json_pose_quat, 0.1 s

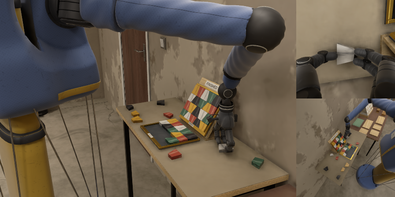R 591 -458 13, 0 0 -100, 57 82 0, 42, tips 0 -33 159, 15 31 160, -15 32 160. Base. Camera -412 -1162 669, 60 73 -33, 76 -64 -4
{"arm": {"position": [0.591, -0.458, 0.013], "rotation": [0.001, -0.300, -0.954, 0.000], "gripper": 0.042, "thumb": [0.000, -0.033, 0.159], "index": [0.015, 0.031, 0.160], "middle": [-0.015, 0.032, 0.160]}, "base": [0.000, 0.000, 0.000]}

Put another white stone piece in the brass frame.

{"arm": {"position": [0.591, -0.458, 0.015], "gripper": 0.027, "thumb": [0.000, -0.030, 0.158], "index": [0.015, 0.029, 0.160], "middle": [-0.015, 0.030, 0.160]}}
